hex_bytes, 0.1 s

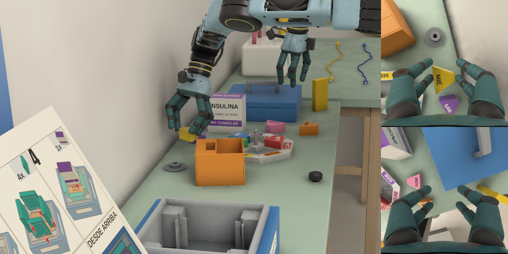R 268 414 1747, -9 99 9, 54 -3 84, 46, tips 19 -31 131, 19 31 131, -19 31 131, -19 -31 131. L -34 471 1514, -28 90 -33, -86 -9 49, 42, tips 19 29 131, 19 -29 131, -19 -29 131, -19 30 131. Base. Camera 545, -1 30 95, 100 4 0

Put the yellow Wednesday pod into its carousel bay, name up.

800800800800800800954800800800800800800800800800800800800800800800800800800A0280080080080080080080080E7F5800800800800800800
